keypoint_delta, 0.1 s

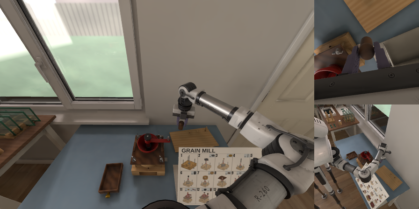R 142 475 447, 1 100 1, 98 -1 -22, 30. Base. Camera 724, 0 60 80, 100 0 0

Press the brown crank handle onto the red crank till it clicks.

R469473467527501491469501508 B500500500
